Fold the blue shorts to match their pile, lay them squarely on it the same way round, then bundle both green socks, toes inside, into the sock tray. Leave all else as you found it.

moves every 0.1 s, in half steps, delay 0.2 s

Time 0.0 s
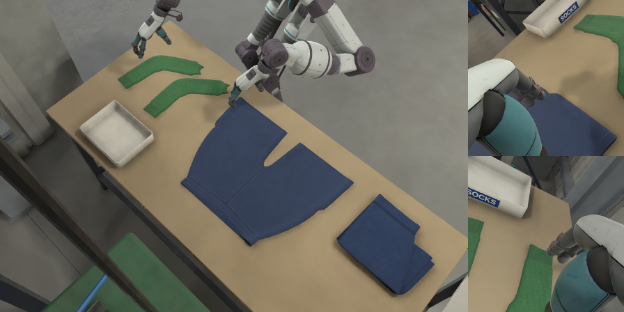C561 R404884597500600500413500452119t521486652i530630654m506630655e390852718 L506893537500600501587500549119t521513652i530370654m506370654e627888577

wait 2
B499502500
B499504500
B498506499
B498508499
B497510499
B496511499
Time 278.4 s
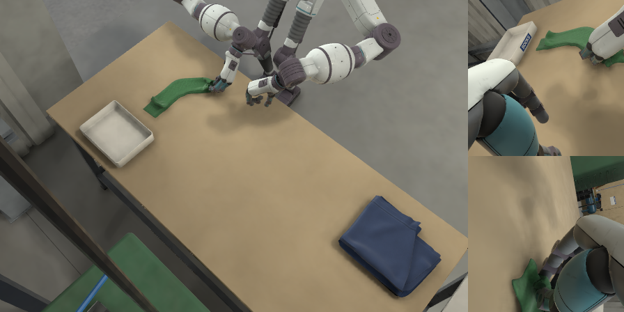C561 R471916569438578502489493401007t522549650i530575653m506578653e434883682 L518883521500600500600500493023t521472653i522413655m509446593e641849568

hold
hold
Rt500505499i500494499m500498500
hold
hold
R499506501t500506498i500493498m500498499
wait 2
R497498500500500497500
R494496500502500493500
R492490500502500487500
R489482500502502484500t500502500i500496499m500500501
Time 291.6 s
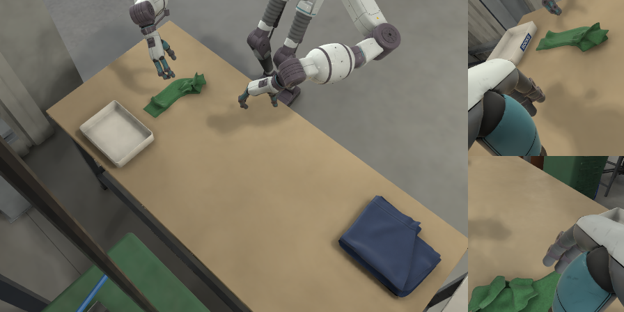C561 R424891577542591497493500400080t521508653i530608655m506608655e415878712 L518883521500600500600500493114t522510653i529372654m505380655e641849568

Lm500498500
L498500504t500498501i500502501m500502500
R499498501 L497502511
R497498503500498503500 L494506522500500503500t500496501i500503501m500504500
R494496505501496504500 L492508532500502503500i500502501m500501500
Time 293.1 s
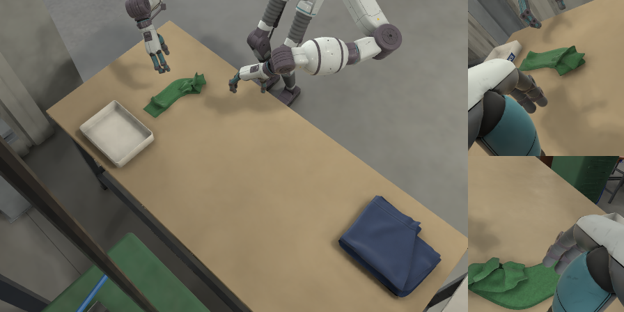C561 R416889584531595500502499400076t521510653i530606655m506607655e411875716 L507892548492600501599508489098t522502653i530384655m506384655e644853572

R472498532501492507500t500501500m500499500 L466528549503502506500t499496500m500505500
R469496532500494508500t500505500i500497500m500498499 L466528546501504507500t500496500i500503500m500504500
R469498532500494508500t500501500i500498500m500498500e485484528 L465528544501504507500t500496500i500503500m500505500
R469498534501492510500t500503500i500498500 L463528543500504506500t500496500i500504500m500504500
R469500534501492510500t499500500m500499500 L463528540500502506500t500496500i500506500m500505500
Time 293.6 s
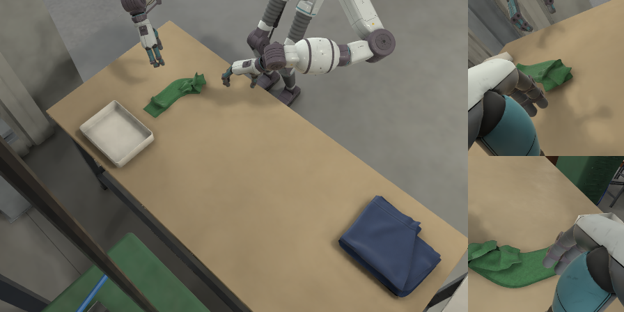C561 R409888592524597501508499400071t522513653i530604655m506604654e409872722 L498898560487599502598513487085t521495653i530388655m506391655e641861574

R469500534500492508500m500499500 L464530537500502506500t500496500i500504500m500504500
R468498536498492510500t500503500i500497500m500497500 L462530536501502504500t500496500i500504500m500505500
R466500540498488516500t500502500i500498500m500499500 L459530533t500496500i500504500
R466500543497486517500t501507500i500495500m500498500 L458530526t500496500i500504500
R466500543498488516500t500502500i500498500m500497500 L460528519t500496500i500504500
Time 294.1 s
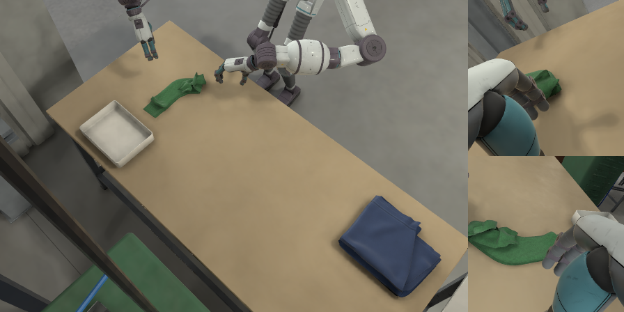C561 R401888601515599502515500401066t521515653i530602655m506602655e406869730 L488906570483599503597517485073t521489653i529395655m506398655e634871576

R469500537498490513500t500504500i500495500m500495500 L466526513t500495500m500502500
R474500530498490510500t500503500i500495500m500495500 L471520508t500500499i500501500m500500499
R481500523498492507500t500504500i500495500m500495500 L479516506t500499500i500502500m500501500
R485500519500496506500t500501500i500499500m500499500 L483510502t500501500i501500500m500499500
R490500512498498504500t500506499i500496499m500498499 L489508502
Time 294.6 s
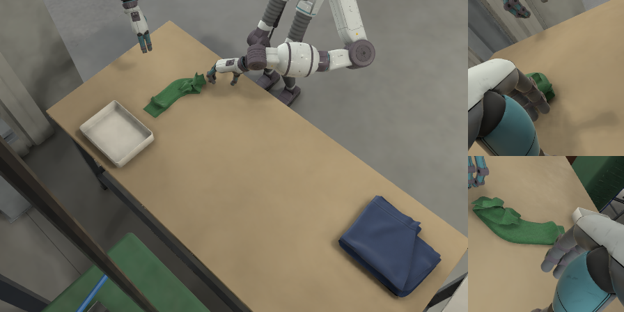C561 R392888611503600500526500403055t522520653i530595655m506596655e404866739 L479912574483599503597517485065t521485653i529399655m506400654e625879578

R496500504500498503500t499500500i500499500m500498500
Rt500502500i500498500m500499500
Rt500506500i500495500m500497500
Rt500500501i500501500m499500500
Rt500498500i500502500 L499500501
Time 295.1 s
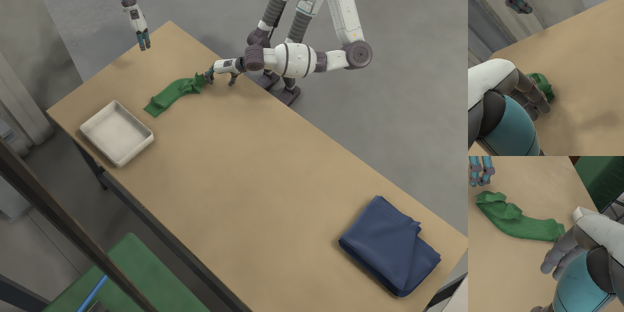C561 R390888613500600500528500404049t521523653i530592654m506594654e403866741 L477913574483598503597517485065t521485653i530399655m506399654e623881578

Rm500501500 L496500501
L492500500
L489500500
L487500501
L487500501
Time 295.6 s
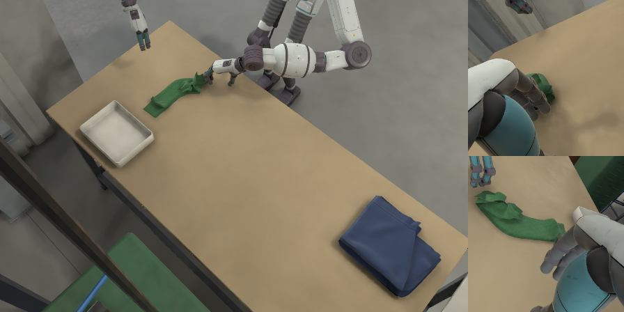C561 R391888613500600500527500404050t521523653i530593654m506593654e403866741 L476913574483598503597517485065t521485653i530399655m506399654e622881578

L487500501
L489500500
L489500500
L487500501
L487500501
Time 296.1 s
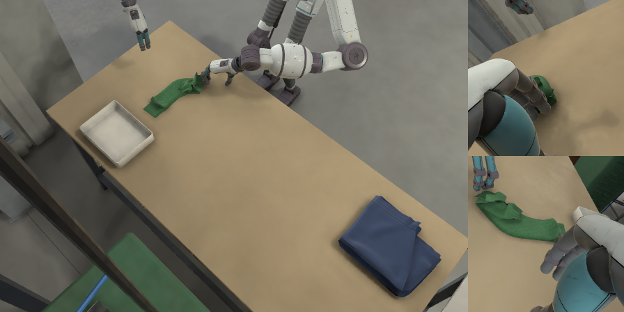C561 R391888613500600500527500404050t521523653i530593654m506593654e403866741 L473913575483598503597517485065t521485653i530399655m506399654e619882578

L487500501
L489500500
L489500500
L489500500
L487500501
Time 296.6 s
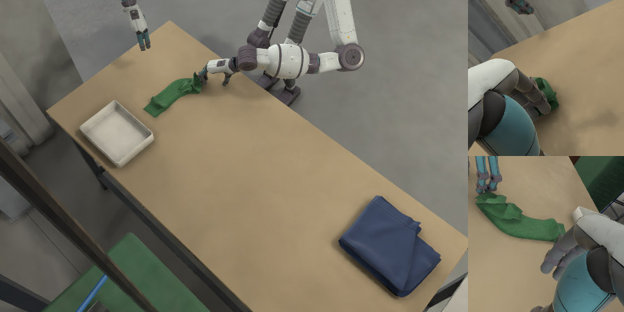C561 R391888613500600500527500404050t521523653i530593654m506593654e403866741 L470913575483599503597517485065t521485653i530399655m506399654e615883578

L487500501
L487500501
L487502501
L489502500
L489500500
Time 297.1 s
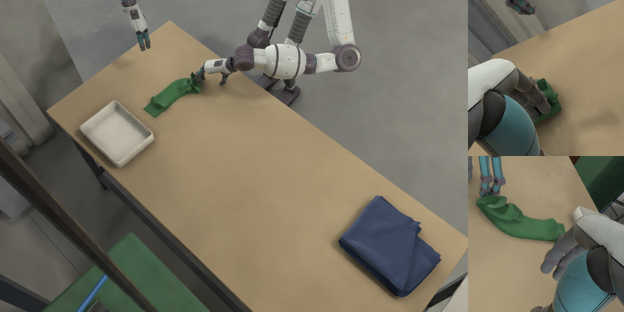C561 R391888613500600500527500404050t521523653i530593654m506593654e403866741 L467913575483598503597517485065t521485653i530399655m506399654e612884578

L487498498
L486500500
L487500498
L489500500
L489500500
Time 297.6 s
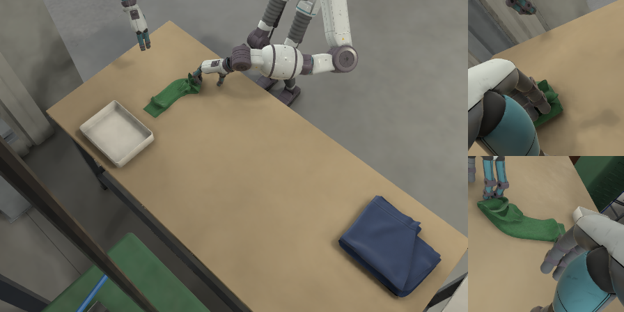C561 R391888613500600500527500404050t521523653i530593654m506593654e403866741 L464914575483598503597517484065t521485653i530399655m506399654e609885578

L489500500
L489500500
L487500501
L487500501
L487500498
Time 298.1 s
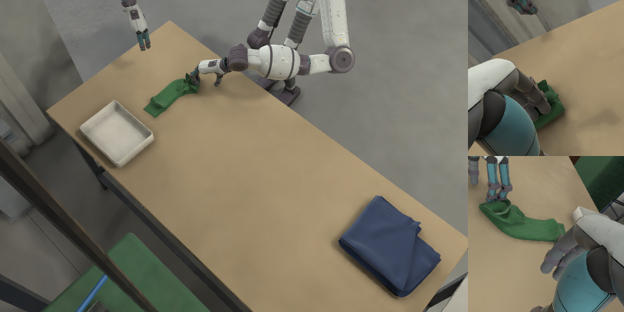C561 R391888613500600500527500404050t521523653i530593654m506593654e403866741 L461913575483598503597517485065t521485653i530399655m506399654e606886577

L487500498
L487500498
L489500500
L489500500
L487500501
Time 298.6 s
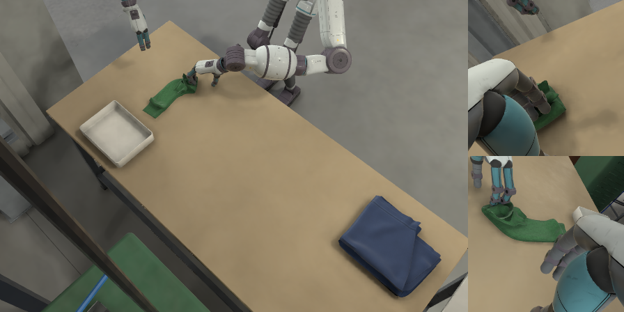C561 R391888613500600500527500404050t521523653i530593654m506593654e403866741 L458913574483599503597517485065t521485653i530399655m506399654e602887577

L486500500
L487500498
L489500497
L489498497
L489500500
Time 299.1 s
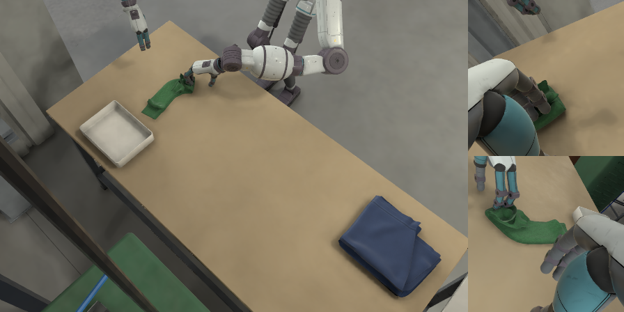C561 R391888613500600500527500404050t521523653i530593654m506593654e403866741 L454914574483599503597517484065t521485653i530399655m506399654e599887577

L489500500
L489500500
hold
L496500498
hold
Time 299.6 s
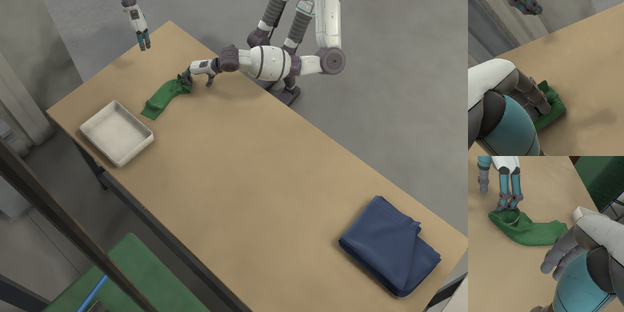C561 R391888613500600500527500404050t521523653i530593654m506593654e403866741 L451913574483598503597517484065t521485653i530399655m506399654e596888577

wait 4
L499498501
L496496501499498501500t500499500i499500500
L492494500500496503500i499501500m500501500
L489494500500496503500t500498500i500502500m500502500
L486492500501496504500t500496500m500501500
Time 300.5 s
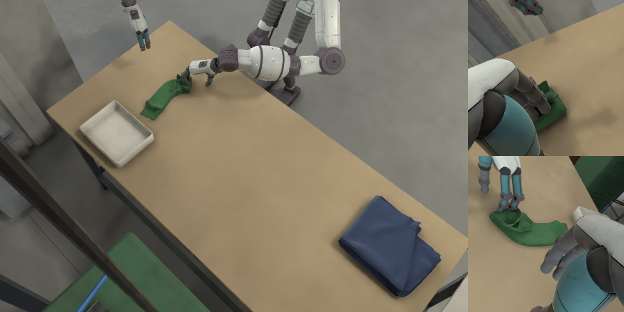C561 R391888613500600500527500404050t521523653i530593654m506593654e403866741 L451913574483598503597517485065t521485653i530399655m506399654e595888577

L483490500501494504500t500499500m500501500
L482494498500494503500t500498500i500502500m500501500
L482496498500494503500t500495500i500505500m500503500
L480498497500494503500t500499500i500501500m500501500
L479500495500494503500t500495500i500503500m500502500
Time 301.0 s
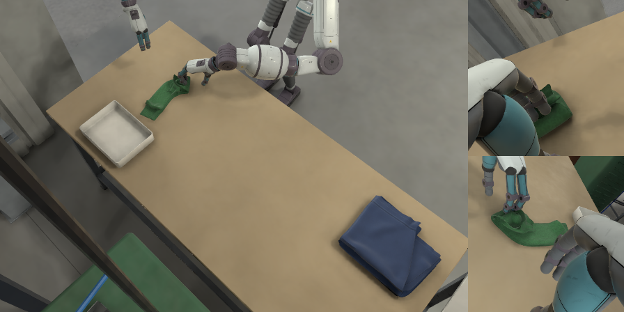C561 R391888613500600500527500404050t521523653i530593654m506593654e403866741 L447911574480598502597521489061t522482653i530401655m506401654e593889578

L479500495500494503500t500501500i500500499
L479500495498494504500t499500500i500501500m500502500
L479498495498494504500t500501500
L482502495500496503500
L487506495
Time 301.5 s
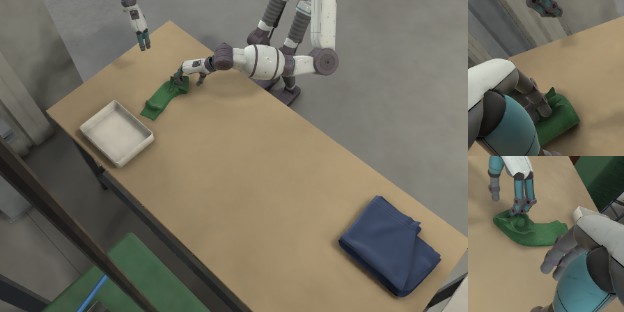C561 R391888613500600500527500404050t521523653i530593654m506593654e403866741 L442911572477597501597523495055t522479653i530405654m506404654e589891579

L492510497
L493510498
L496508498
hold
L500502500
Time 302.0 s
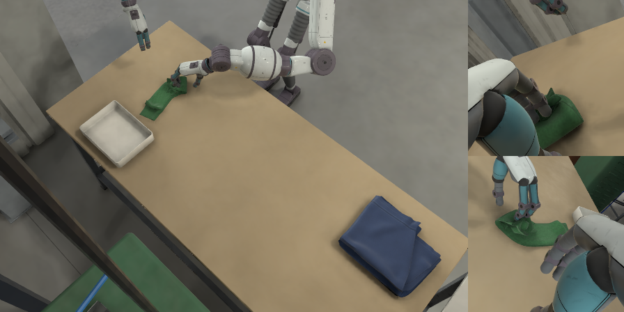C561 R391888613500600500527500404050t521523653i530593654m506593654e403866741 L438912571476597501597524496054t522479653i530405655m506405654e586892580

hold
hold
hold
hold
Li500500499
hold
hold
hold
Li500500501
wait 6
L500502500
hold
L500504500i499500499
L500506500
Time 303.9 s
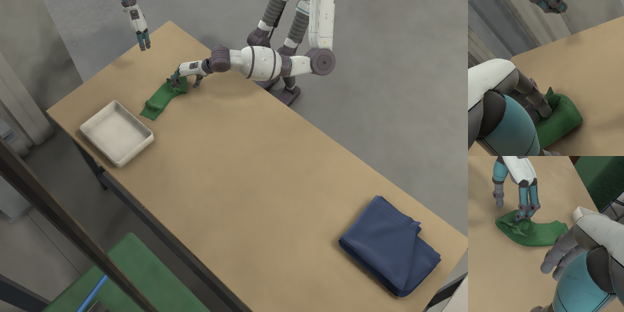C561 R391888613500600500527500404050t521523653i530593654m506593654e403866741 L438913571476597501597524496054t522479653i530405655m506405654e586892581

L500508500
L500508500
L500508500
L500510500i501500500
L500500500
